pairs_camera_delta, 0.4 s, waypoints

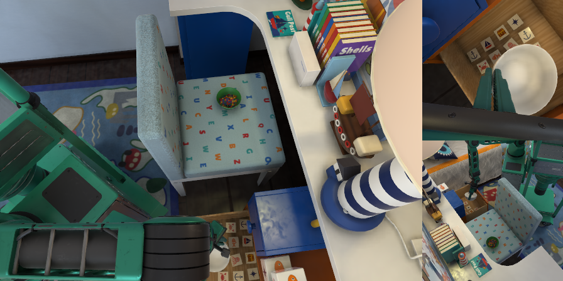R 44 397 1063, 34 35 87, -58 81 -10, 5. Camera 1544, -1 -40 -92

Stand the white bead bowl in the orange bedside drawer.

position x=+0 y=+127 z=+104 rotation rx=-16.9 ry=-8.9 rz=+16.9 grip=-5
